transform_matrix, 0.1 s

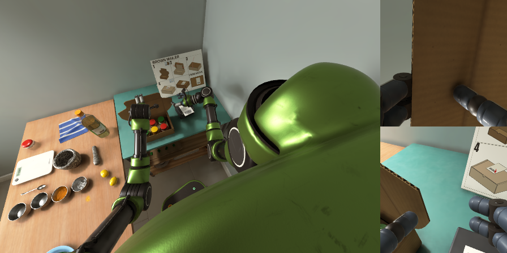R 642 -315 972, 83 30 -47, 34 -94 0, 51, tips 0 -35 146, 12 34 147, -12 33 146. L 681 -106 1064, 94 -22 -27, -27 6 -96, 20, tips 0 18 143, 12 -19 145, -12 -19 146. Base. Camera 88 -41 1654, 41 -29 -87, -58 -81 0
right matrix: 0.441 0.342 0.830 0.642 0.156 -0.940 0.305 -0.315 0.884 -0.004 -0.468 0.972; gripper: 0.051; thumb: 0.000 -0.035 0.146; index: 0.012 0.034 0.147; middle: -0.012 0.033 0.146
left matrix: -0.227 -0.267 0.937 0.681 -0.974 0.057 -0.219 -0.106 0.005 -0.962 -0.273 1.064; gripper: 0.020; thumb: 0.000 0.018 0.143; index: 0.012 -0.019 0.145; middle: -0.012 -0.019 0.146
base: 0.000 0.000 0.000

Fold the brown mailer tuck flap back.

right matrix: 0.443 0.340 0.830 0.642 0.157 -0.940 0.302 -0.315 0.883 -0.004 -0.469 0.972; gripper: 0.052; thumb: 0.000 -0.035 0.145; middle: -0.012 0.034 0.146
left matrix: -0.228 -0.088 0.970 0.675 -0.974 0.015 -0.227 -0.104 0.006 -0.996 -0.089 1.062; gripper: 0.003; thumb: 0.000 0.009 0.141; index: 0.012 -0.012 0.144; middle: -0.012 -0.011 0.144
